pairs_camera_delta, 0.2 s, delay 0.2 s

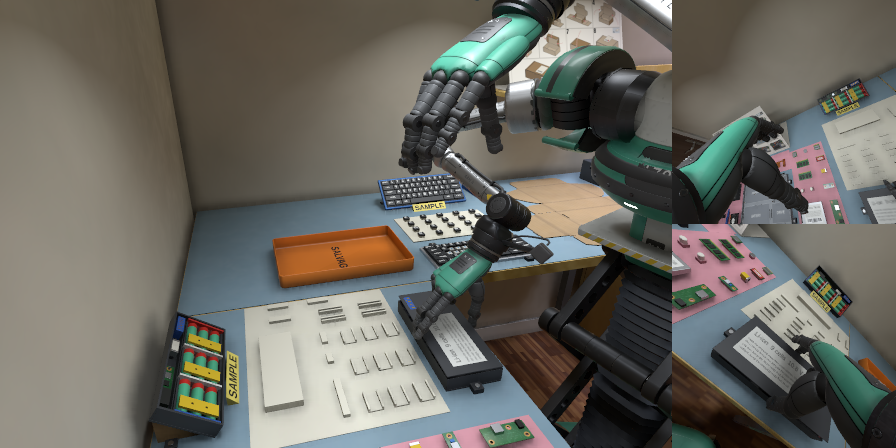R 222 183 781, 8 90 43, -93 21 -28, 96, tips 17 17 126, 25 134 107, 2 124 122, -10 40 66, -22 39 59. L 130 -80 467, 3 91 41, 90 -20 39, 96, tips 15 12 123, 21 -106 124, 4 -106 125, -13 -107 122, -28 -104 102. Base. Camera 531, -3 -91 -41

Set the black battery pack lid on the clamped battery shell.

R: position x=+0 y=+7 z=+3 grip=-13 thumb thumb_x=-1 thumb_y=+10 thumb_z=-1 middle middle_x=+1 middle_y=-7 middle_z=+3 ring ring_x=+0 ring_y=+0 ring_z=+0 little little_x=+0 little_y=-1 little_z=+0 | L: position x=+0 y=+0 z=+0 | base forward=+0 left=+0 turn_left=+0.0
